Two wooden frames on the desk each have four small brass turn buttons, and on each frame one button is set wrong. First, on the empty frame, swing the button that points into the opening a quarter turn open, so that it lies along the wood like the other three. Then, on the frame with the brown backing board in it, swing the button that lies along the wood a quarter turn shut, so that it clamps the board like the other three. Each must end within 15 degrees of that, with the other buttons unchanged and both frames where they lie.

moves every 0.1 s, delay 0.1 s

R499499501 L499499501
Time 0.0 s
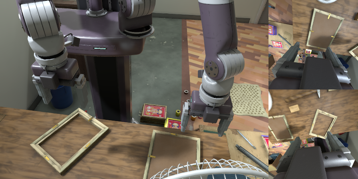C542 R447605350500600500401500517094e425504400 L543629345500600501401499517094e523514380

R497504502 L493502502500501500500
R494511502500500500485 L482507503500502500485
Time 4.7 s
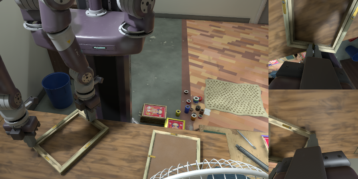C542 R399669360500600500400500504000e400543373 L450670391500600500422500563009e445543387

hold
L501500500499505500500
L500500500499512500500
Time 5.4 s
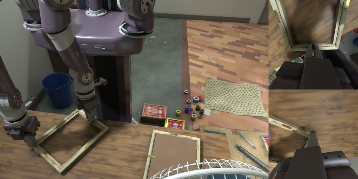C542 R399669360500600500400500504000e400543373 L450670391500600500450500586009e445543387

L500500503500542500500
L500500503500543500500
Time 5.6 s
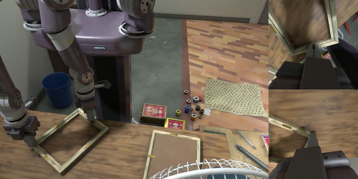C542 R399669360500600500400500504000e400543373 L450670392500600500478500597008e445543388

L501500503499542500500
L501500502499540500500
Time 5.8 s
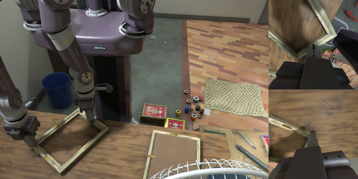C542 R399669360500600500400500504000e400543373 L450670392500600500509500600008e444543388

L501500502500537499504
L501500502500534499500
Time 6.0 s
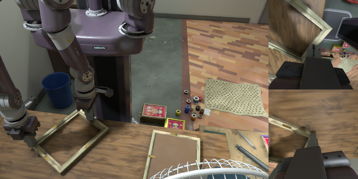C542 R399669360500600500400500504000e400543373 L450670393500600499536501593008e444543388

L501500502500529500500
L502500502500524500497
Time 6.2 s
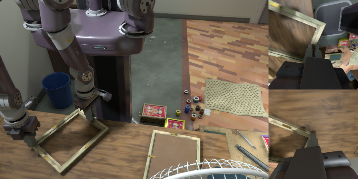C542 R399669360500600500400500504000e400543373 L450670393500600499558501582013e444543389

L503500502500514500500
L501500501
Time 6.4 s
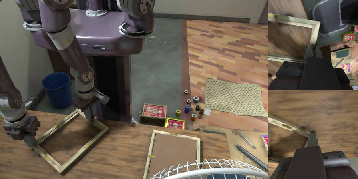C542 R399669360500600500400500504000e400543373 L450670393500600499569501572010e444543389

L501500501501501499500
hold
